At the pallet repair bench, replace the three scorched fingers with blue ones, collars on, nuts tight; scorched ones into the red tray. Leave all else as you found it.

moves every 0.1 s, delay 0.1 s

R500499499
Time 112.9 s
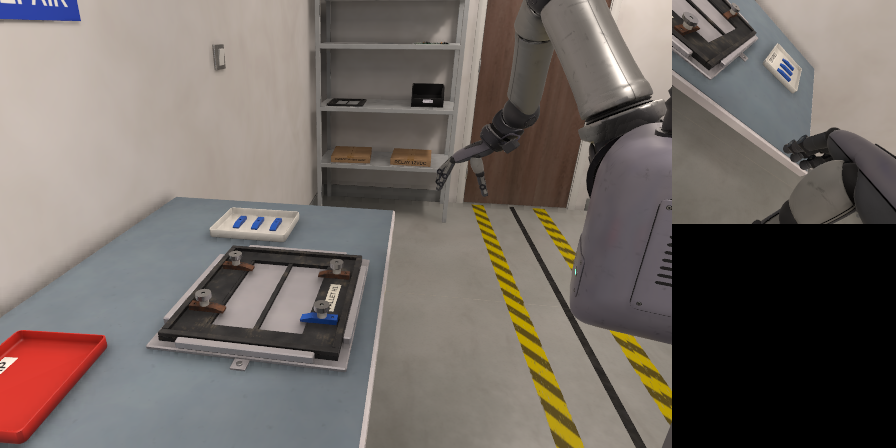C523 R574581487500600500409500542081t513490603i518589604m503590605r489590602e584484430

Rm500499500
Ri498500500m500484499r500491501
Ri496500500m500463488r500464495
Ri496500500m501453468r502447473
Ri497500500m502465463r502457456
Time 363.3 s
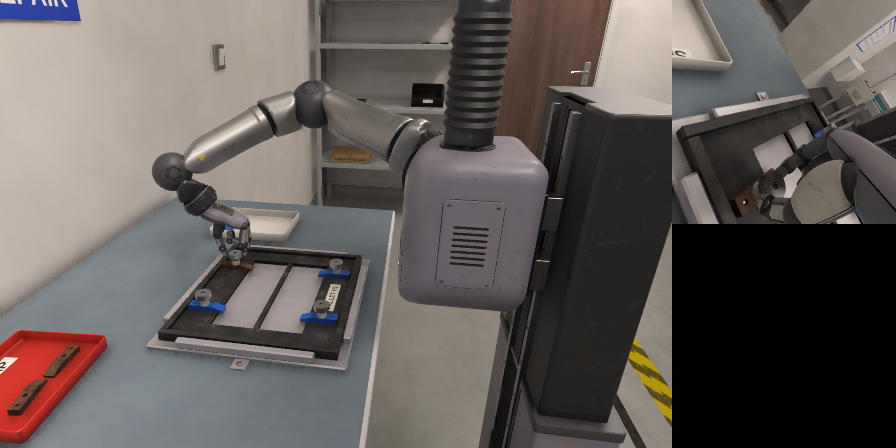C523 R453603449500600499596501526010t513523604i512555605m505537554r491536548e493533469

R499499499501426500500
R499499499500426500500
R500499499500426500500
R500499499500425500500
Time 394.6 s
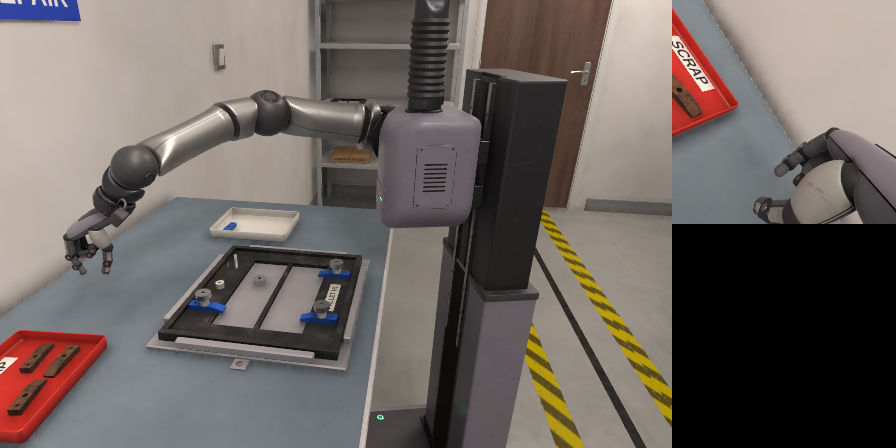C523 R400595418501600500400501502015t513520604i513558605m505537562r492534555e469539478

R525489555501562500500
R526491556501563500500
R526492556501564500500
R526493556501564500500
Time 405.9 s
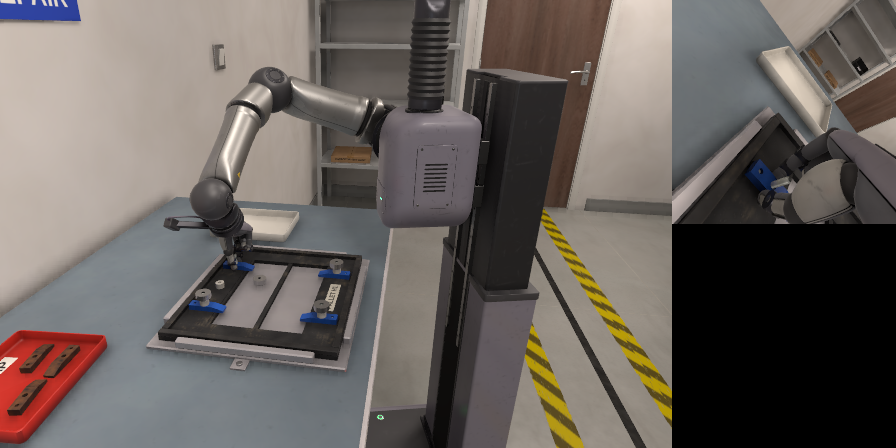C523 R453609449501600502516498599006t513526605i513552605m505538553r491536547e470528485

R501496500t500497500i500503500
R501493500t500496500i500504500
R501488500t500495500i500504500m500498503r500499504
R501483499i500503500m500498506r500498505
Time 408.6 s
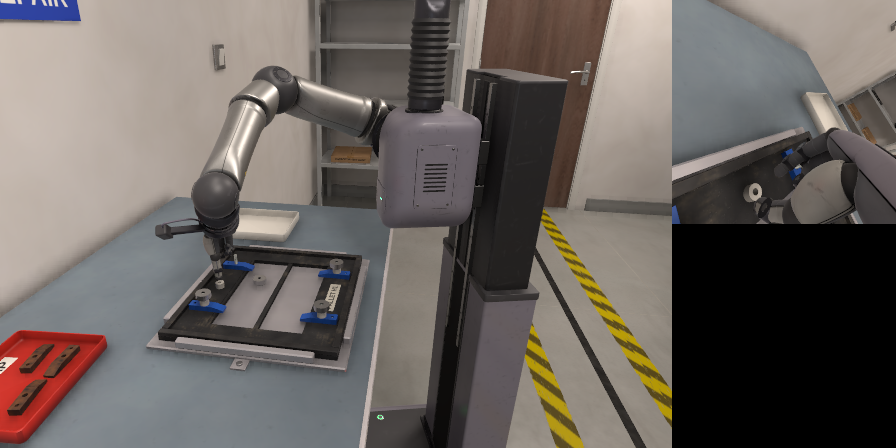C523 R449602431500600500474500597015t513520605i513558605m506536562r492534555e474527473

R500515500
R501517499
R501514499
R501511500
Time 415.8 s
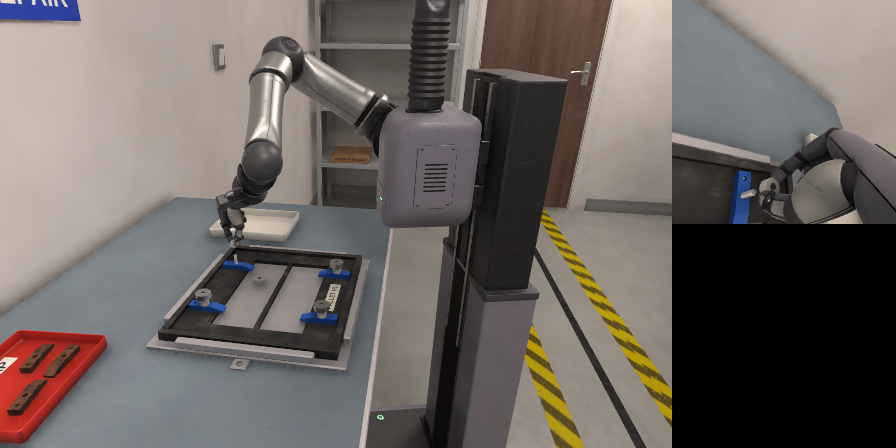C523 R453596449500600500429500571004t513527604i513550605m506538553r492536548e476514497

R501502500
R500505500
R500508500
R500509500
R501509500
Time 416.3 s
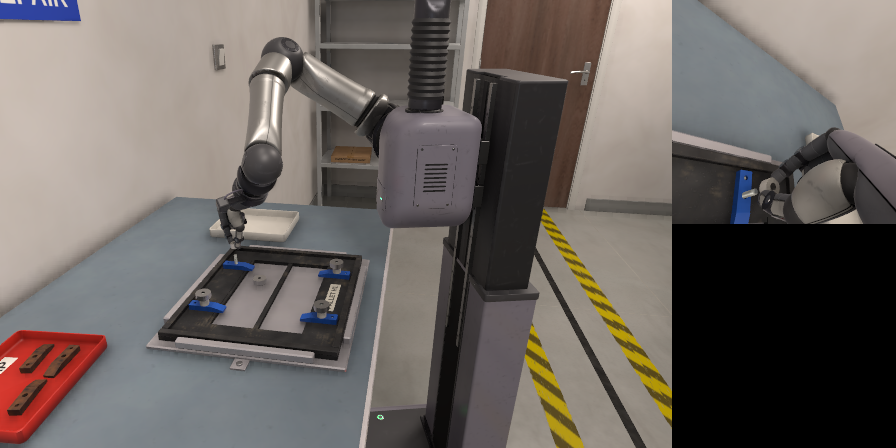C523 R453598450500600500430500571004t513527604i513550605m506538553r492536548e475515497

R501508500
R501507499
R500505499
R500504499
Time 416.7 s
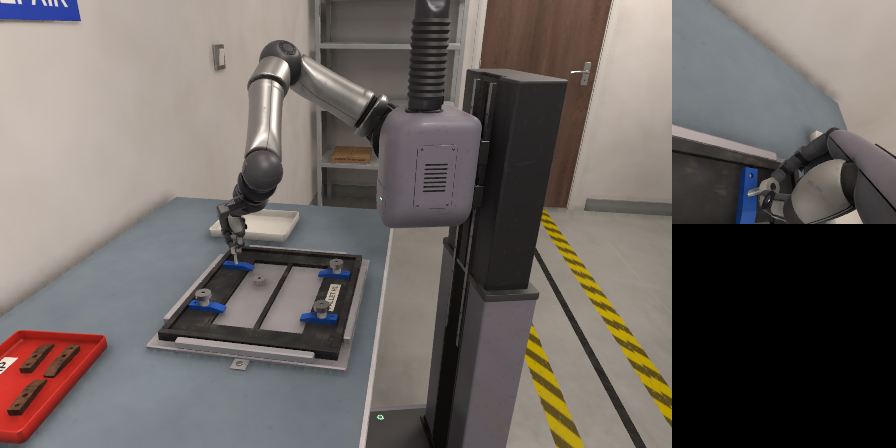C523 R453600450500600500430500571004t513527604i513550605m506538553r492536548e475516496

R500503500
R501502500
hold
hold
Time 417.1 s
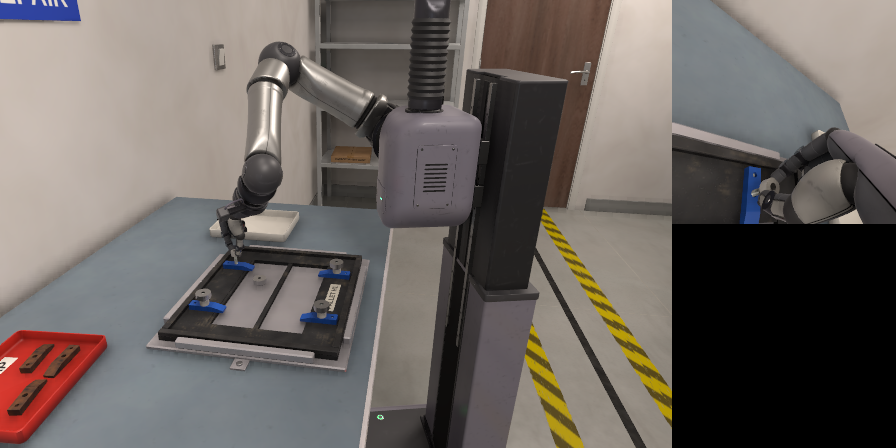C523 R453602450500600500430500571004t513527604i513550605m506538553r492536548e474517496

hold
R501501500
R500503500
R500505500
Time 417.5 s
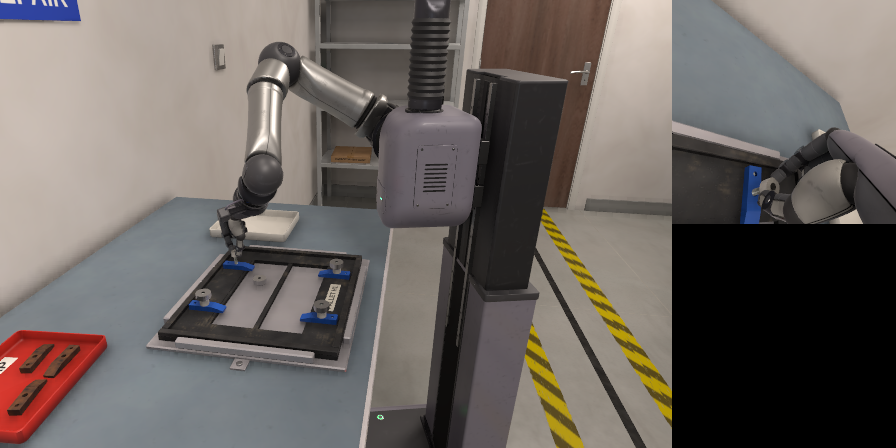C523 R453602450500600500430500571004t513527604i513550605m506538553r492536548e474517496

R500506499
R501507499
R501507499
R501507500
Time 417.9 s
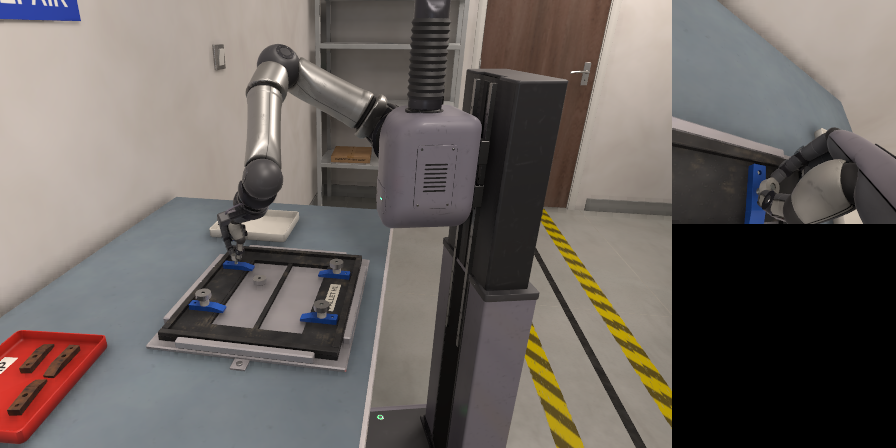C523 R453604450500600500430500571004t513526604i513550605m506538553r492536548e474518495

R501507500
R501506500
hold
hold
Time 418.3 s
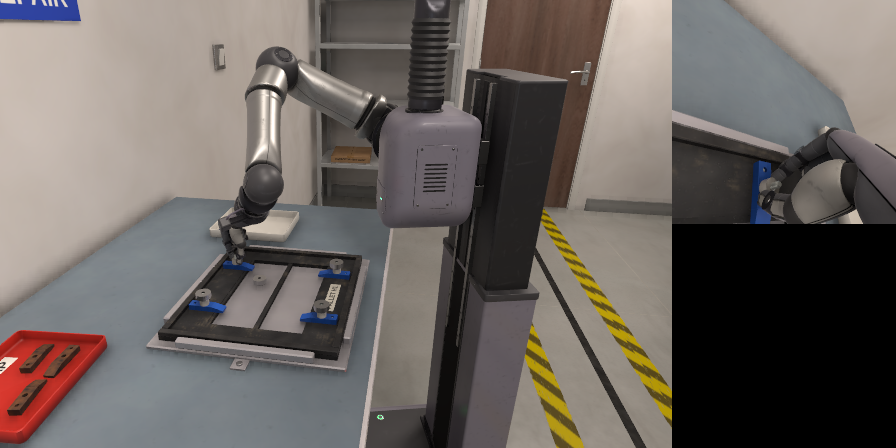C523 R453606450500600500430500571004t513526604i513550605m506538553r492536548e473519494

hold
Rt500506499i501495499
R500499499t500502500i500498500
Rt500499500i500501500
R500498500t500498500i500502500
R500496500t500497500i500503500
R501494500t500496500i500504500
R501491499t500491500i500510500m500500502r500499503
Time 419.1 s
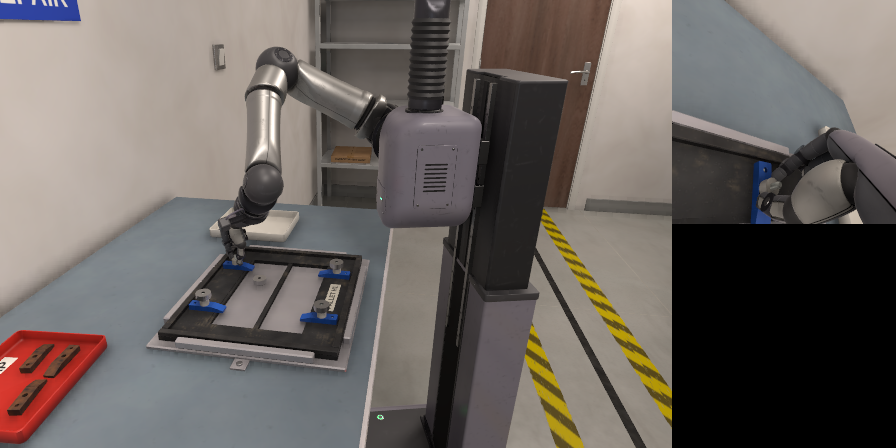C523 R453606450500600500430500571008t513524604i513552605m506538553r492536548e473519494

R501488499i500509500m500499506r500498505
R501483499i500507500m500498506r500498505
R503480498500497500500m499499506r500499505
R514485488500485500500r500500503
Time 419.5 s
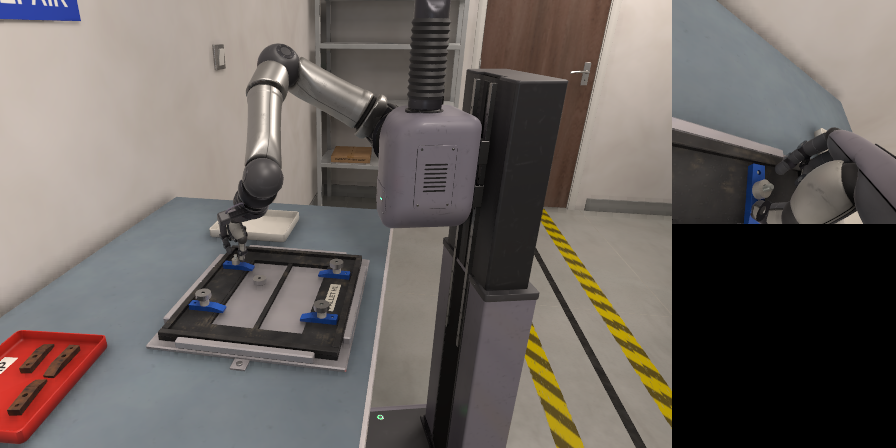C523 R453603450500600500430500571020t513516604i513562605m506536558r492534552e474517495

R527493476500471500500
R537503465500460500500m500501501
R540511463500457500500r500500501
R531512472500467500500
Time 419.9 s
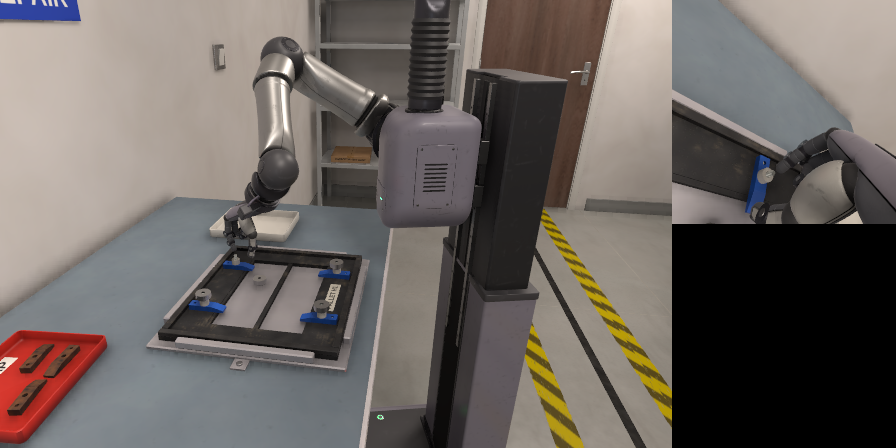C523 R459600444500600500415500552022t513515604i513563605m505536562r492534555e476514494

R518511484
hold
hold
R501501499
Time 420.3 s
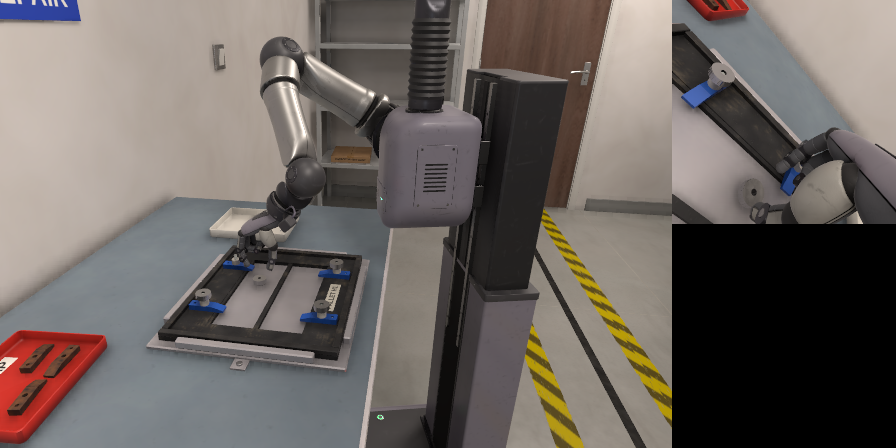C523 R467603437500600500403500526022t513515604i513563605m505537562r492534556e476514490

hold
hold
R500505500
R500511500
R500516500
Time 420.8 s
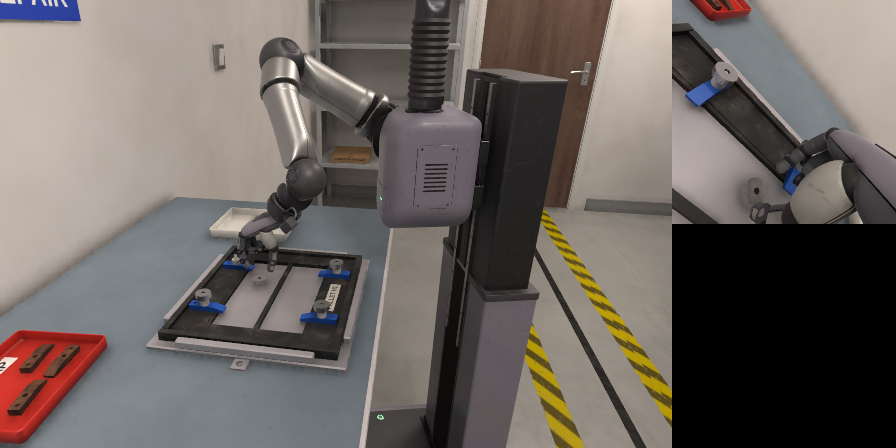C523 R467604437500600500403500526022t513515604i513563605m505537562r492534556e476515490

R500517500
R501515500
R501511500
hold
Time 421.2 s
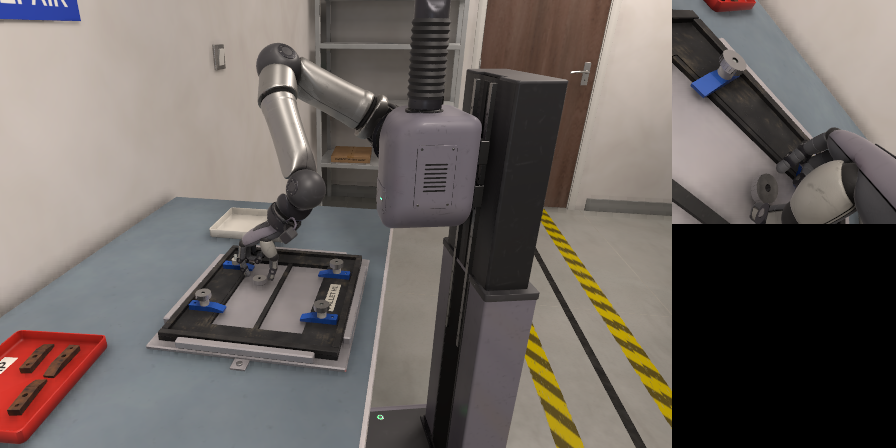C523 R467609437500600500403500526022t513515604i513563605m505537562r492534556e474518488

R500503499
hold
hold
hold
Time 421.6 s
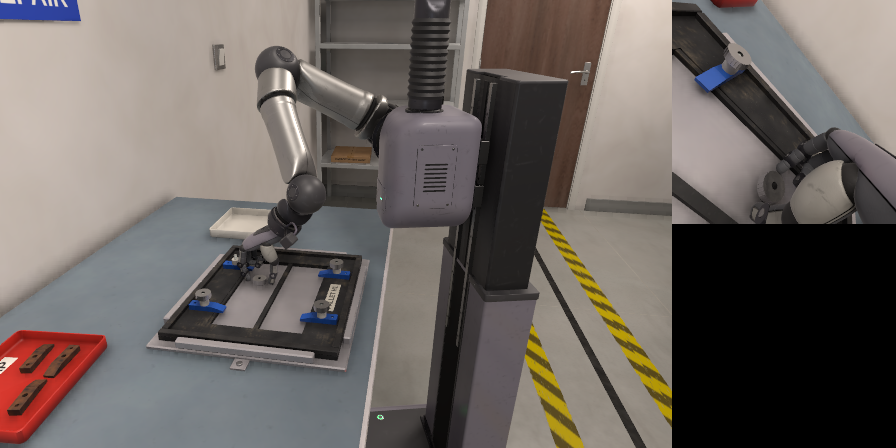C523 R467611437500600500403500526022t513515604i513563605m505537562r492534556e474519487

R501499500t500504500i500496500
Rt500505500
Ri500495500
Rt500504500i500495500
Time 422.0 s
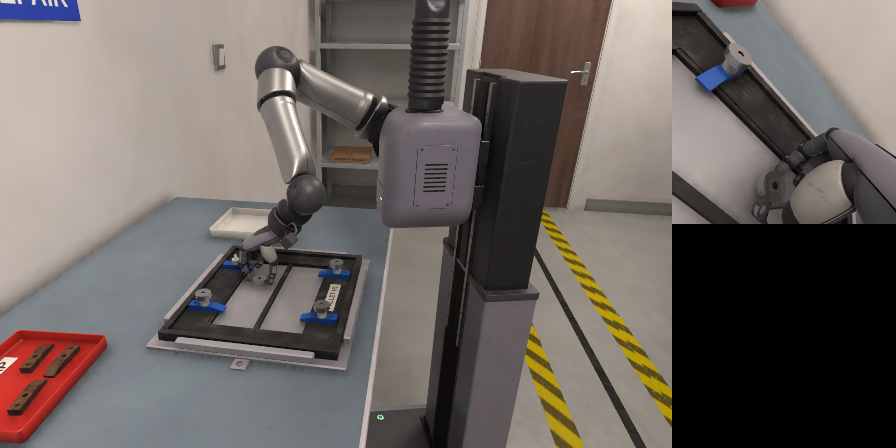C523 R467611437500600500403500526017t513519604i513560605m505537562r492534556e474519487

Rt500504500i500495500
Rt500504500i500495500
Rt499504500i499499500
Rt500505499i500494499r500500499
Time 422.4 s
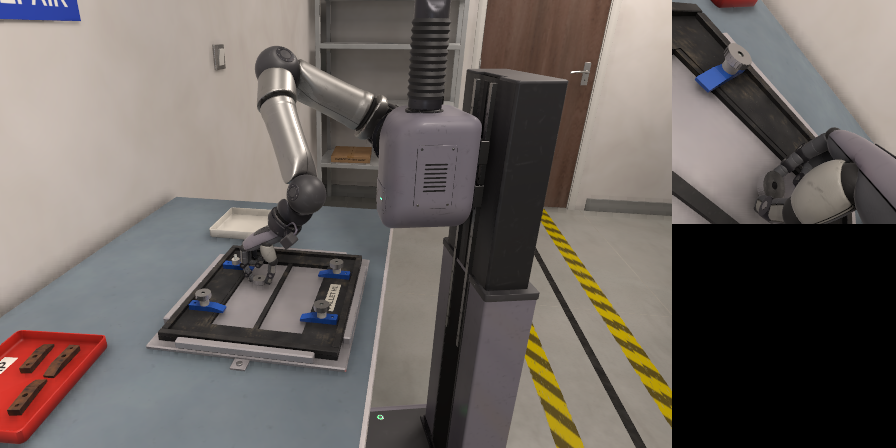C523 R467611437500600500403500526012t513522605i513556606m505537562r492534556e474519487

Rt501511497i502488496m500500498r500500498
Rt502516495i503482494m500500497r500500497
hold
R500497500t501517495i502483494m500500497r500500498
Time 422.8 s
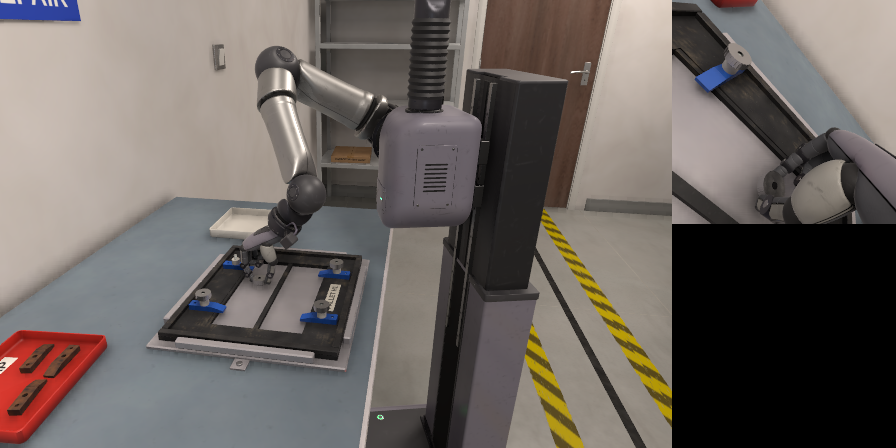C523 R467611437500600500403500526010t513523604i513554605m505537560r492534553e474519487

R500494500r500500498
R500489500m500500497r500500498
R501485500
R501480499m500500498r500500498
